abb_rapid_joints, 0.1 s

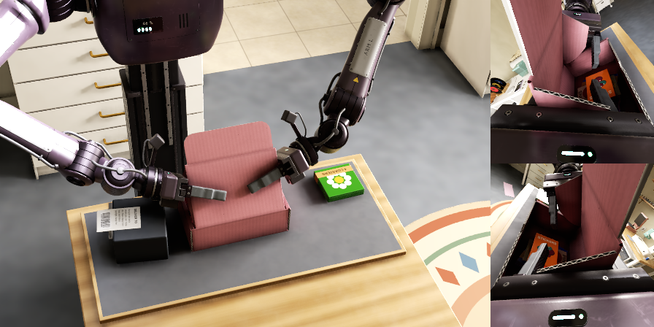R joints 74 49 -118 110 12 13 -157, 441 38 1013, 21 94 -27, 79 0 62, 80. L joints 78 71 -120 110 6 34 -163, 440 114 1016, 21 -94 -27, -79 -1 -61, 60. Torso joints 822. Base. Camera 1502 -222 2151, -69 21 -69, 28 96 2
T_ROB_R: MoveAbsJ [74.4,48.9,-117.9,109.5,12.3,12.7,-157.5], vmax, fine, tool0;
T_ROB_R: g_MoveTo 79.5;
T_ROB_L: MoveAbsJ [77.9,71.1,-120.2,109.6,6.4,33.9,-162.5], vmax, fine, tool0;
T_ROB_L: g_MoveTo 60.4;
Set_torso [822.3];
Set_base [0.0,0.0,0.0];

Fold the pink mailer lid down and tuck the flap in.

T_ROB_R: MoveAbsJ [74.7,49.1,-117.8,110.0,12.1,12.3,-157.1], vmax, fine, tool0;
T_ROB_L: MoveAbsJ [77.9,71.1,-120.3,109.7,6.1,33.7,-162.7], vmax, fine, tool0;
T_ROB_L: g_MoveTo 57.0;
